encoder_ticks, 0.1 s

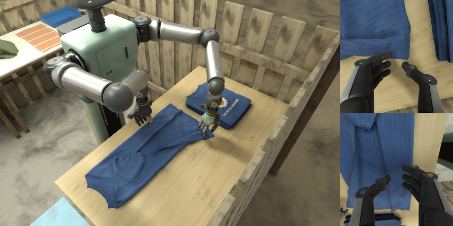R joints 100 2 -112 131 -68 -6 35, 278 -3 103, 0 0 -100, -100 0 0, 24, tips 0 -22 145, 23 20 147, 0 20 146, -23 20 146. L joints 88 33 -107 88 -72 -1 27, 557 199 58, 0 0 -100, 47 88 0, 24, tips 0 22 145, 23 -20 146, 0 -20 147, -23 -20 146. Torso joints 763. Base. Camera 931 -552 1056, -45 52 -72, 77 64 -2
3181,2074,775,3533,1279,1977,2448,24,0,-22,145,23,20,147,0,20,146,-23,20,146,3050,2420,829,3044,1230,2035,2352,24,0,22,145,23,-20,146,0,-20,147,-23,-20,146,763,0,0,2048

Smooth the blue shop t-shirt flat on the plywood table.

3181,2074,775,3533,1279,1977,2448,24,0,-22,145,23,20,147,0,20,146,-23,20,147,3050,2420,829,3044,1231,2035,2352,63,0,47,151,23,-52,151,0,-45,152,-23,-55,150,763,0,0,2048
